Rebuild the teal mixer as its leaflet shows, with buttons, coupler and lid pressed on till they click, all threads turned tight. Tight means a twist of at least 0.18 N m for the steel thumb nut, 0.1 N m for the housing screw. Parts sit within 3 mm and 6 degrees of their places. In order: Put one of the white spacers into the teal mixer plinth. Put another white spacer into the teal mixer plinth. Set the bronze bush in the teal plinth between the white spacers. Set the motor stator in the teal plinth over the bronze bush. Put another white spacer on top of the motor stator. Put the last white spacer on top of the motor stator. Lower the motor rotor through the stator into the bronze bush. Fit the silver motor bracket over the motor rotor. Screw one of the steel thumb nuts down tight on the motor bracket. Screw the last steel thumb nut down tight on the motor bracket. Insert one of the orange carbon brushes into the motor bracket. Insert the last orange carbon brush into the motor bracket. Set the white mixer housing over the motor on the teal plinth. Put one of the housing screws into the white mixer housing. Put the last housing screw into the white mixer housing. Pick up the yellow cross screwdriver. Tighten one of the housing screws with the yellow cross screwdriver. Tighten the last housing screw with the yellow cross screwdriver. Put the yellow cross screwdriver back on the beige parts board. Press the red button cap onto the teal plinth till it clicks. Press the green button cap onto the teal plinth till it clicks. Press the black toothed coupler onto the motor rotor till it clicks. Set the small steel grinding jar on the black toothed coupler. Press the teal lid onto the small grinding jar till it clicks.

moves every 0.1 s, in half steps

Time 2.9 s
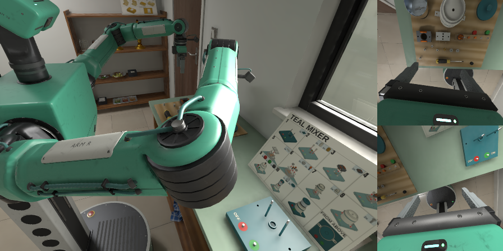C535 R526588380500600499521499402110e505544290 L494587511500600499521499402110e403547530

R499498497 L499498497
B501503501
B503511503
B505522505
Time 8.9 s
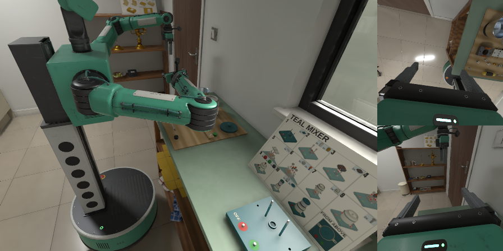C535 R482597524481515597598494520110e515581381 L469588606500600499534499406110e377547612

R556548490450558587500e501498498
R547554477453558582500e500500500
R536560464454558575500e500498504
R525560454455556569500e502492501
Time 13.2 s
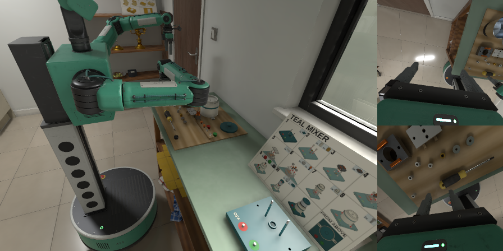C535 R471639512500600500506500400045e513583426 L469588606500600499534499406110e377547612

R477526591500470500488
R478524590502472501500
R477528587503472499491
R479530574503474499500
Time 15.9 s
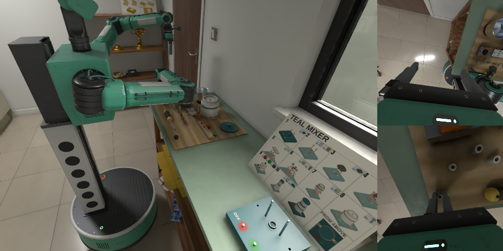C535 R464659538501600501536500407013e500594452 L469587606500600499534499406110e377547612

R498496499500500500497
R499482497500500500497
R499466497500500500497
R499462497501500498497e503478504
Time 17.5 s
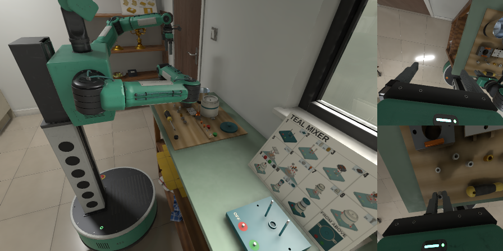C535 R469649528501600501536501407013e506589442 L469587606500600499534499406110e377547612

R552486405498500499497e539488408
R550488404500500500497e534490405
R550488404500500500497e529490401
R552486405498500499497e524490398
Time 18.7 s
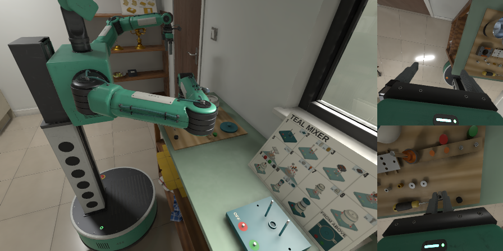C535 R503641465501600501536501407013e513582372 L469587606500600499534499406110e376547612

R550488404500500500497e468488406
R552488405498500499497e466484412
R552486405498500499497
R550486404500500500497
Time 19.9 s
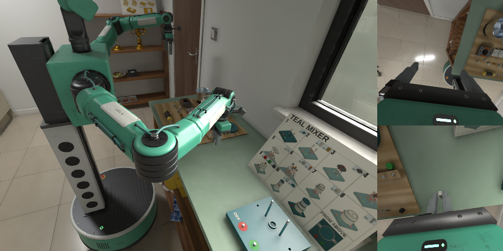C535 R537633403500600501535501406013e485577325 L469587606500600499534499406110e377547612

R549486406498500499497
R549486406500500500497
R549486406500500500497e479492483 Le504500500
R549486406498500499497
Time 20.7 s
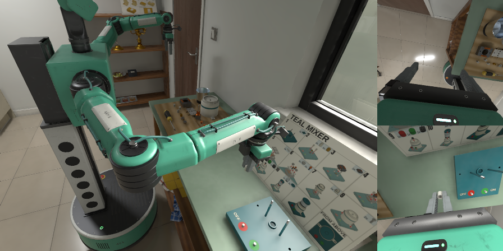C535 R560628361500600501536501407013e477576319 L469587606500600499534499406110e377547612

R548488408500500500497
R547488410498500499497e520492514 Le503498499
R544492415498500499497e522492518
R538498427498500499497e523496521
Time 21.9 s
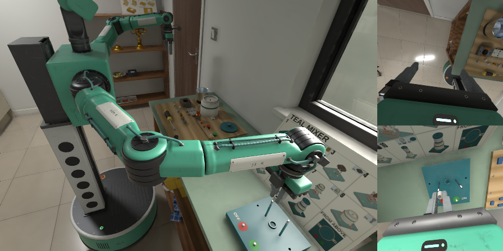C535 R574629335500600501536501407013e481576322 L469587606500600499534499406110e377547612

R497498501500500500497
R497496501500500500497
R497496501498500499497
R497498501498500499497
R498498499500500500497
R498498499500500500497
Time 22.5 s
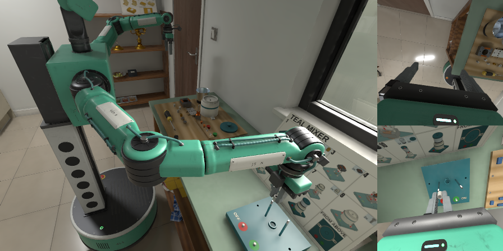C535 R574629335500600500536500407013e481576322 L469587606500600499534499406110e377547612

R497498501500500500497
R497498501500500500497
R497496501500500500497
R496498503500500500497
R495500506500502500497
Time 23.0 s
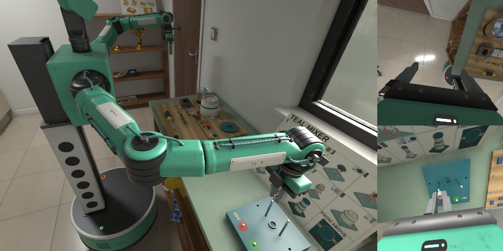C535 R574630335500600500536500407013e481576323 L469587606500600499534499406110e377547612

R495504506500502500497
R496506504498500499497
R497508501498500499497
R498510499500500500497
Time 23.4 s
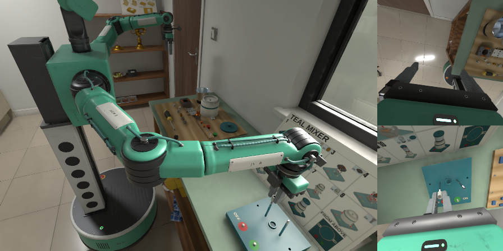C535 R573632336500600499535500406013e481576322 L469587606500600499534499406110e377547612

R498510499500500500497
R497508501501500498497
R497508501501500498506
R498510499500500500500
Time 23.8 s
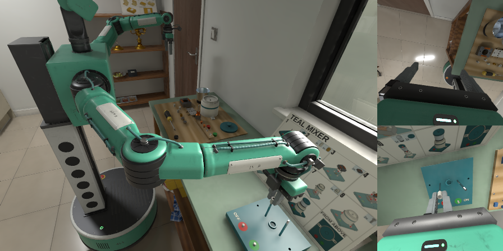C535 R573634336500600500535500406013e481577322 L469587606500600499534499406110e377547612

R498510499
R497508501
R497508501
R498506499
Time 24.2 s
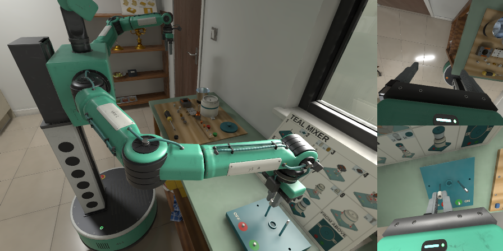C535 R573637336500600500535500406013e481578322 L469587606500600499534499406110e377547612

R498502499
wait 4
R497496501
hold
hold
hold
R497514501
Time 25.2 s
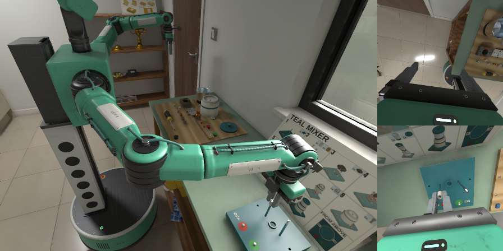C535 R573637336500600500535500406013e481578322 L469587606500600499534499406110e377547612

R497532501
R497542501
R498544499
R498544499
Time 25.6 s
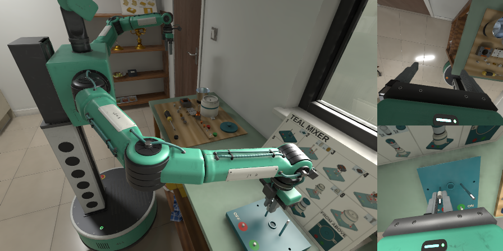C535 R573646336500600500535500406013e482580323 L469587606500600499534499406110e377547612

R497542501
R497534501
R498522499
R498510499
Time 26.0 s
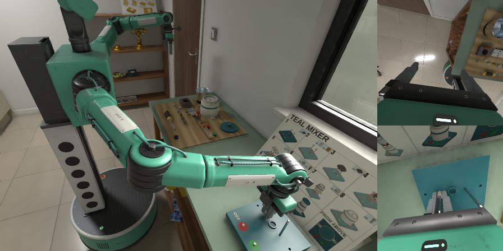C535 R573654336500600500535500406013e482583323 L469587606500600499534499406110e377547612

hold
R497498501
hold
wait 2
R498498499500500500510
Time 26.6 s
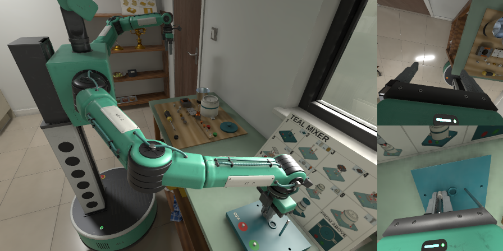C535 R573654336500600500535500406014e482583323 L469587606500600499534499406110e377547612

R498498499500500500507
hold
hold
R497486501
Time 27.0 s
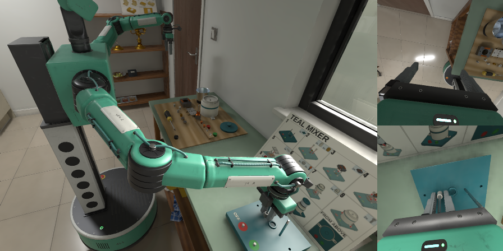C535 R573654336500600500535500406020e482583323 L469587606500600499534499406110e377547612

R497464501e500484500
R497440501
R497422501
R496416503
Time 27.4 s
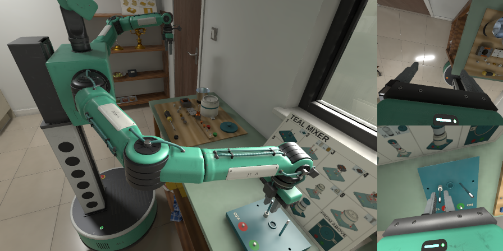C535 R573640336500600500535500406020e481579322 L469587606500600499534499406110e377547612

R496412504
R488418519
R478432545
R466456568
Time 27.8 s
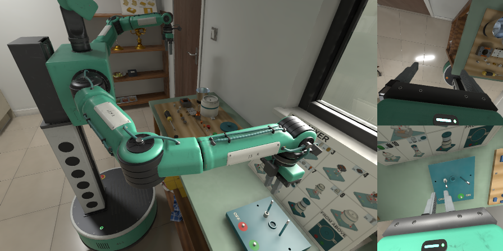C535 R570624343500600500535499406020e480576321 L469587606500600499534499406110e377547612

R459484587
R455504596e496496498 Le505498498
R452510597
R453508595
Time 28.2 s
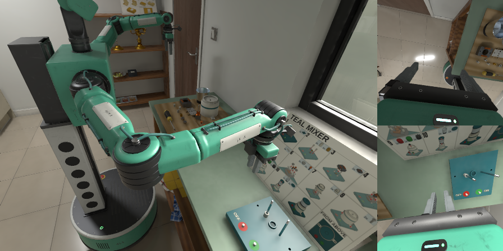C535 R561625363501600499535499406020e478575320 L469587606500600499534499406110e377547612

R454510598
R454510598
R454510598
R454510598e525498521 Le504502500
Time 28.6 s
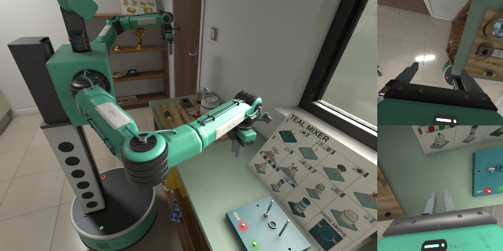C535 R551628385501600499535499406020e481576322 L469587606500600499534499406110e377547612

R455510596e530496526
R455508596e532500529
R455510596e536502536
R453510595e539502539
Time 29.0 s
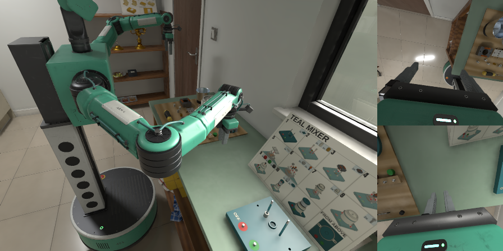C535 R541630406501600500535499406020e488576328 L469587606500600499534499406110e377547612

R453508595e542504545
R455508596502500501503e544504551
R455510596e545504558
R453510595e545504562
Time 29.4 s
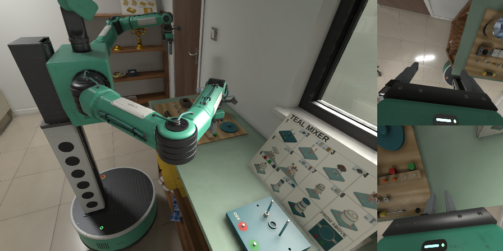C535 R531632428500600500535500406023e497576339 L469587606500600499534499406110e377547612

R453510595e546504570
R455510596
R453510595
R453508595
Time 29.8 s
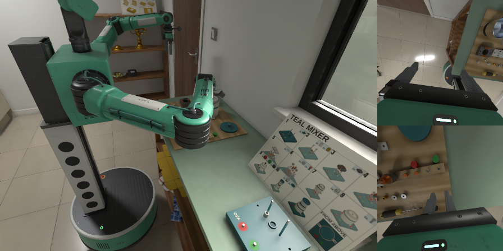C535 R521635449500600500535500406023e507578355 L469587606500600499534499406110e377547612

R453508595
R453510595e532502592
R454510593
R456508594
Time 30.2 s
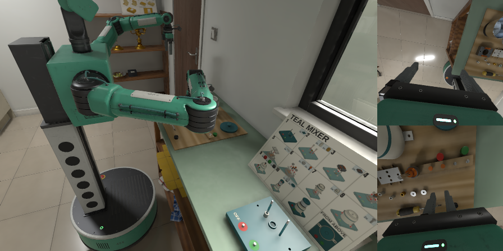C535 R511637471500600500535500406023e514579375 L469587606500600499534499406110e377547612

R455508596
R453510595
R454510593e506506601
R454510593
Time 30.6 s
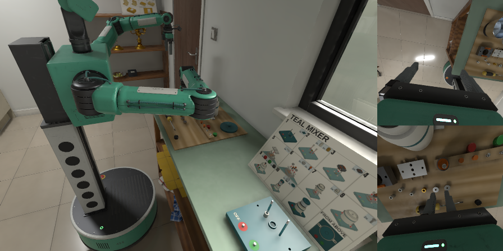C535 R502640492500600500535500406023e517581398 L469588606500600499534499406110e376547612

R454508593
R454508593
R454508593
R454510593e476508598
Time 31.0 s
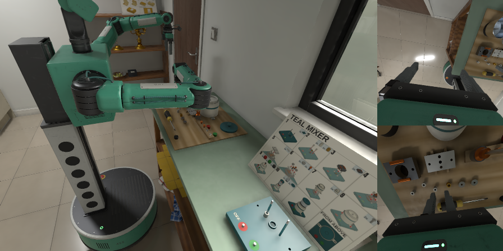C535 R492642514500600500535500406023e514583421 L469587606500600499534499406110e377547612

R454510593e470506597
R455512587e466510590
R459516578e464510585
R472520557e471516559
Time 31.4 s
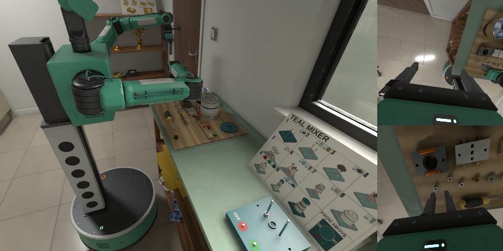C535 R483646533500600500535500406023e507584441 L469588606500600499534499406110e377547612

R487526527e483518530
R496522504
R499512497
R499500497501500498500
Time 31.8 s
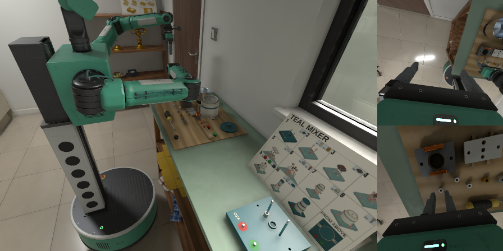C535 R482650535500600500535500406023e505587445 L469587606500600499534499406110e377547612

R499498497
hold
hold
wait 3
R500498496
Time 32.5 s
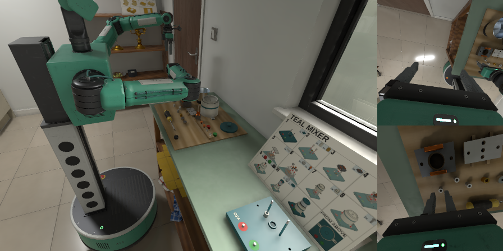C535 R482650535501600500535500406023e505587445 L469587606500600499534499406110e377547612

hold
R500498496
hold
hold
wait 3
